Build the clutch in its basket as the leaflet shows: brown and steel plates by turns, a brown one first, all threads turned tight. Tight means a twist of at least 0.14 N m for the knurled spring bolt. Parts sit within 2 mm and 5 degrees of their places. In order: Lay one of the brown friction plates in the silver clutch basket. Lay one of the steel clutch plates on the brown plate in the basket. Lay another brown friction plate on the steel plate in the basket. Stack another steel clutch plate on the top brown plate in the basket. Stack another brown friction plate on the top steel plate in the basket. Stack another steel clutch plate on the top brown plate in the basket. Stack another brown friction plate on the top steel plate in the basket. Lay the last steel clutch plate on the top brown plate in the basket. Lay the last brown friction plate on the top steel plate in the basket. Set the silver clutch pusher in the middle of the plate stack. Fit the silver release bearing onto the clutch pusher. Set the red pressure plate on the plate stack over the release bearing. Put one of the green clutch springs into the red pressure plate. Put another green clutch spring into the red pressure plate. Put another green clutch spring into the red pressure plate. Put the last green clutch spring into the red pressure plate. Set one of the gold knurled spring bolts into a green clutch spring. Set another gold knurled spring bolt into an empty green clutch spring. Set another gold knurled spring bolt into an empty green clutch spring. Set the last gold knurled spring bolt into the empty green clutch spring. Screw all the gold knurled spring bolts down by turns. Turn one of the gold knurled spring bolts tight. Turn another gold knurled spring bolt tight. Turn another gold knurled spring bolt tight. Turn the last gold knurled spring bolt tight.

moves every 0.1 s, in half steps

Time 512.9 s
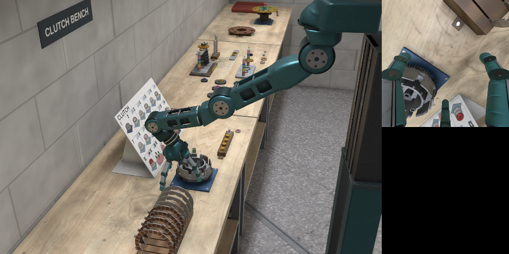C528 R483742610500600500401500514148t500416653i573542653m427542653e525660598

hold
Rt500506500i495497500m505497500
R500498500t500512500i490494500m510494500
Rt500511500i490494500m510494500
R500498500t500508500i491495500m509495500
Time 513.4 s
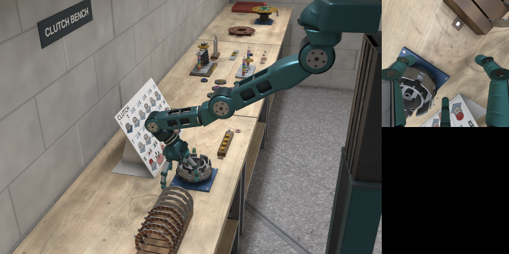C528 R483742610500600500401500514130t500427653i563537653m437537653e525660598

Rt500506500i491495500m509495500
Rt500505500i491495500m509495500
Rt500506500i491495500m509495500
Rt500507500i491495500m509495500
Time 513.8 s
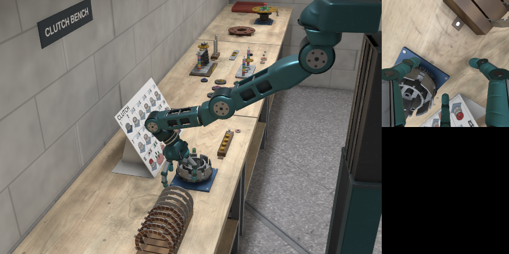C528 R483742610500600500401500514108t500434653i553530653m447530653e525660598

Rt500508500i490494500m510494500
Rt500508500i490494500m510494500
Rt500508500i490494500m510494500
Rt500508500i490494500m510494500
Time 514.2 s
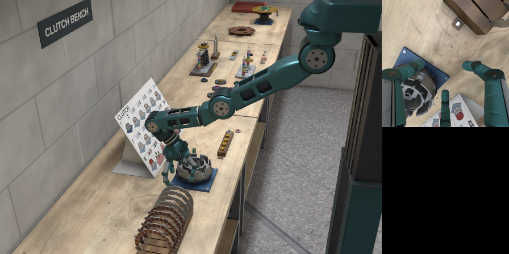C528 R483742610500600500401500514083t500445653i541524653m459524653e525660598

Rt500508500i489494500m511494500
R495498497500502500500t500510500i489494500m511494500
R481492488502510504500t500512500i489493500m511493500
R467484477505518508500t500512500i489493500m511493500
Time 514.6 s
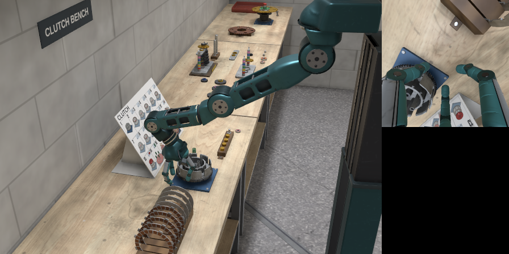C528 R481741609499600500401499517055t500457653i528516653m472516653e524658598

R456476465505526510500t500513499i489494499m511494499
R451470454506532513500t500513499i494497499m506497499
R448468448505534515500t500513500i496498500m504498500
R455468445503534514500t500511500
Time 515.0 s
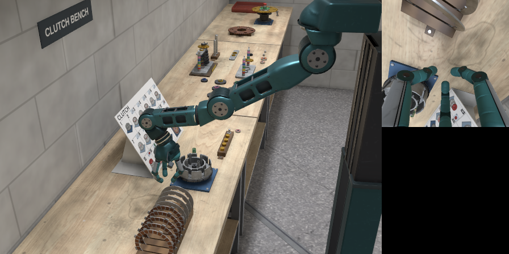C528 R472736600491599506408490537030t500474652i518511652m481511652e523659593

R455466440503536514500t500504498i491495497m509495497
R462466437504536512500t500501500i499499500m501499500
R467468433504536512500t500504499i495497498m505497498
R471470431504536512500t500512496i488493493m512493493
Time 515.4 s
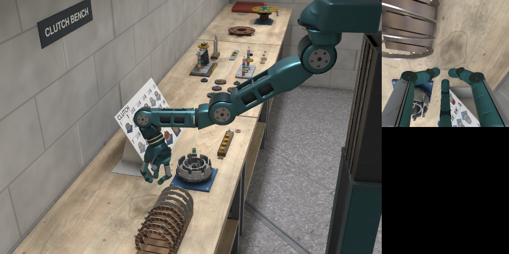C528 R463729588485598512421481558019t500479652i514508652m486508652e524661586

R475472427504536512500t500501501i503502501m497502501
R481474426504536512500t500497502
R489476424504536512500
R495476423504536512500
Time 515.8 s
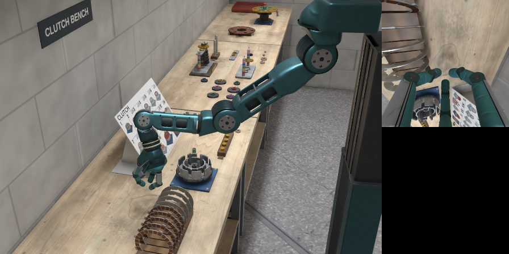C528 R459723573480596519440472575020t500481652i516509652m484509652e526664578

R502478423504534512500
R505480425506534513500
R511482427506536513500
R514482426503536514500
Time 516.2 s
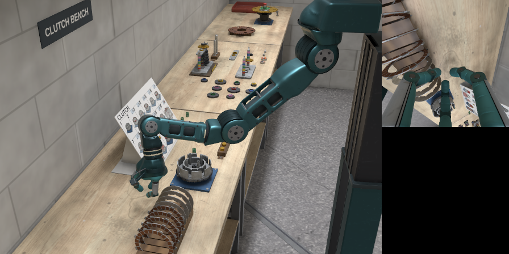C528 R460719557478593528464465586022t500481652i517510652m483510653e531668569

R520484428503536514500
R522482429503536514500
R524484430503534514500
R523482431503534514500
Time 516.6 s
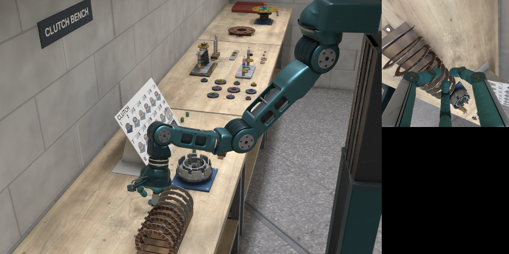C528 R464716545477591535487461591022t500481652i517510653m483510653e536672560

R526484434503534514500
R524482432503536514500
R525480431502536516500
R525478431502534516500
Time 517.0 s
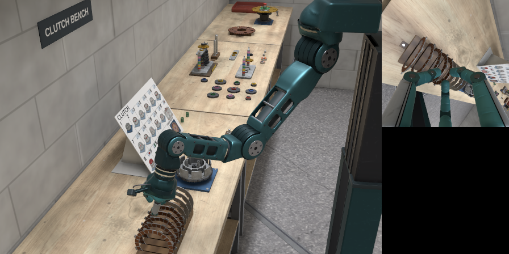C528 R470711529478587543517460590022t500481652i517510653m483510653e541672551

R524478432502532516500
R522480440500528514500
R517482451500522512500
R512488467499514509500
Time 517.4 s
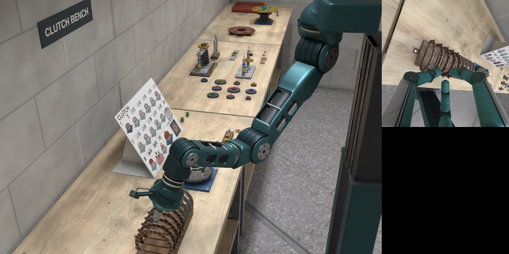C528 R474707517479585548538462584022t500481652i517510653m483510653e544669543

R505494484
hold
hold
hold
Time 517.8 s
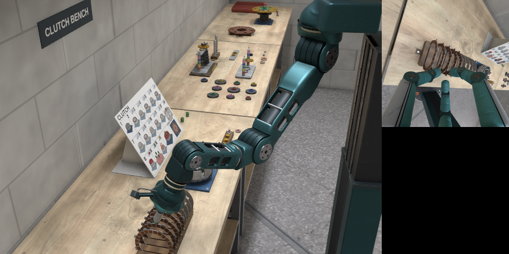C528 R475707515478585549541463583022t500481652i517510653m483510653e544669541

hold
R500508500e500508500
R500524500e500522500
R500540500e500536500
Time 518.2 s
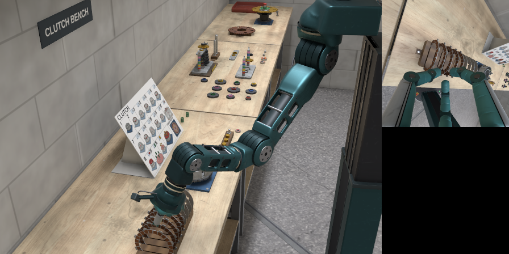C528 R475710515478585549541463583022t500481652i517510653m483510653e544671541

R499548502e500544500
R499548502e500546500
R500540500e500544500
R500524500e499532497
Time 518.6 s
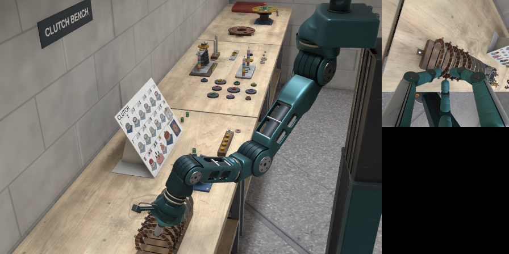C528 R475719515478585549541463583022t500481652i517510653m483510653e544680541

hold
R500500500
hold
hold
hold
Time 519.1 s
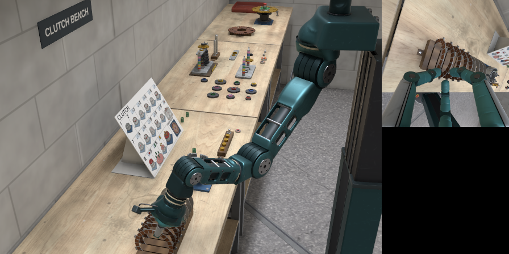C528 R475719515478585549541463583022t500481652i517510653m483510653e544682541

hold
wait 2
R496520502
R491538503502502501500
R488546504
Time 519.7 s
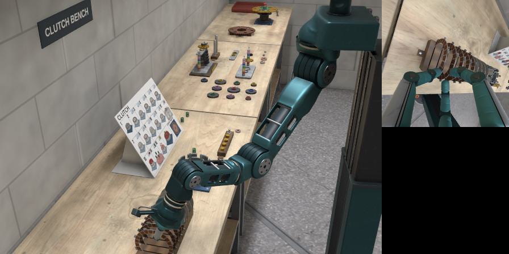C528 R474723515478584549542462583022t500481652i517510653m483510653e544682542

R488538500
R491526496
R493514496
hold
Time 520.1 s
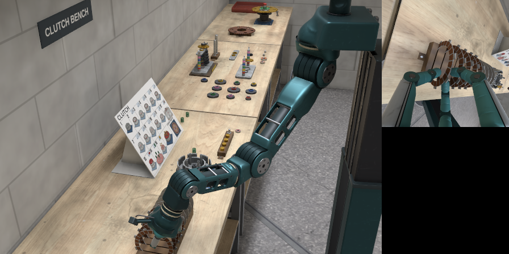C528 R472729515478584550542462582022t500481652i517510653m483510653e543681541

hold
hold
Rt500517496
Rt500521491
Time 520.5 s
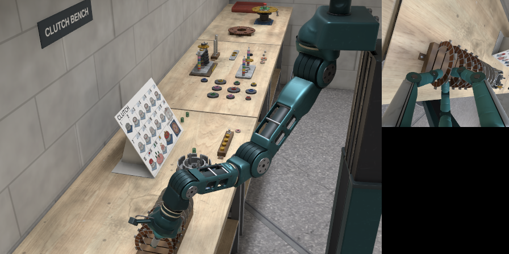C528 R472729515478584549542462583020t500485652i517510653m483510653e543681541

Rt500521489
Rt500521487
Rt500520486i498499499m502499499
Rt500519487i497499499m504499499
Rt500519486i496499499m505498499
Ri495498498m505498498
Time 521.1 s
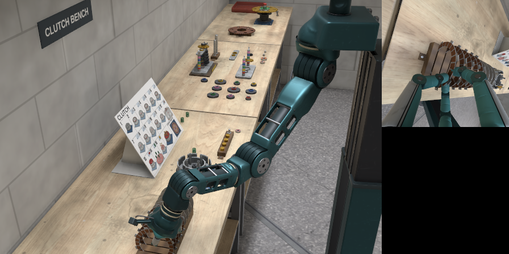C528 R472729515478584549542462583013t500499647i519511653m481511654e543681541

Ri494498498m506498498
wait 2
R499490497
R499476497
R499454497
R499434502
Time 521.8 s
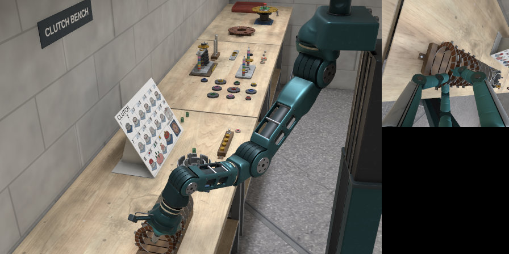C528 R472726514478584549542462583013t500499647i519511653m481511654e543680541

R495414508491502503500
R487404520478506508500
R485410538469506511500
R484424554465506513500
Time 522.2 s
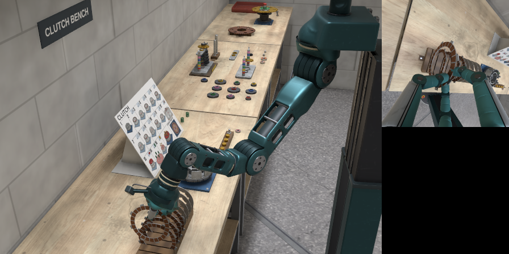C528 R470707517475589538546476586013t500499647i519511653m481511654e541680544

R488440571463504514500
R494450584463504514500
R503464599464502515500
R511474609466502516500
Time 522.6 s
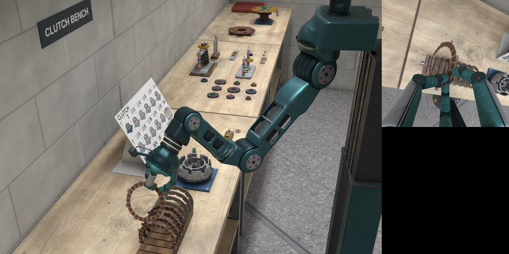C528 R468696533466593515548504587013t500499647i519511653m481511654e541688559

R521486616470502514500
R528494615472502513500
R536504614475502513500
R541512610476502511500
